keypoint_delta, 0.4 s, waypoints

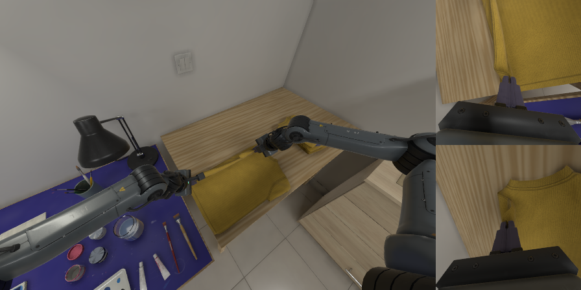R 204 598 475, -21 86 46, 49 50 -71, 4. L -112 606 296, 23 85 47, 8 46 -88, 3. Base. Head -30 50. Camera 671, 0 77 64, 100 0 0

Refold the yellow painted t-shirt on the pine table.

R509512487497496505497497505 L503507493497503496507497502 B500500500
